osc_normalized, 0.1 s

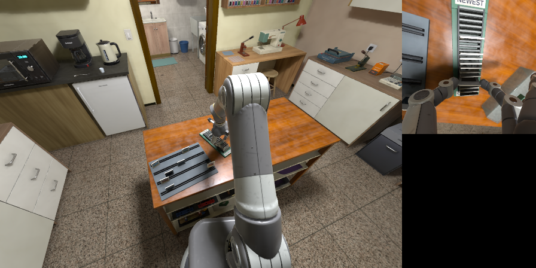R 652 -25 83, 10 -15 -98, 57 -81 18, 45, tips 0 -35 176, 30 126 155, 0 34 179, -30 126 156. Camera 20 151 832, 68 -5 -73, -7 -100 0

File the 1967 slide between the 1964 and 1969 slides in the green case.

[0.004, -0.004, -0.017, 0.021, 0.012, 0.000, 0.60, 0.000, 0.000, 0.000, 0.000, 0.000, 0.000, 0.000, 0.000, 0.000, 0.000, 0.000, 0.000]
